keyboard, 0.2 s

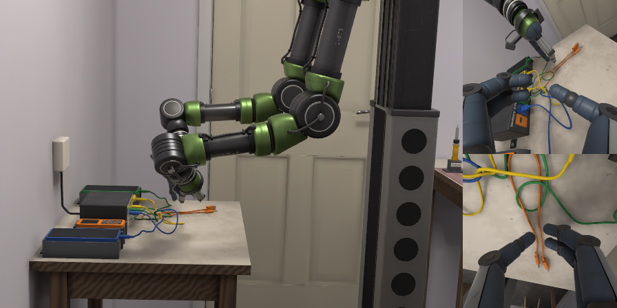R -131 474 1972, 1 100 -1, -40 2 91, 12, tips 0 -15 145, 12 13 146, -12 14 146. L -120 392 1788, -18 28 94, 76 65 -4, 24, tips 0 21 129, 12 -20 131, -12 -20 131. Base. Camera 1347, 1 17 98, 100 -3 0

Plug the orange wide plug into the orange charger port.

R> a6 f16
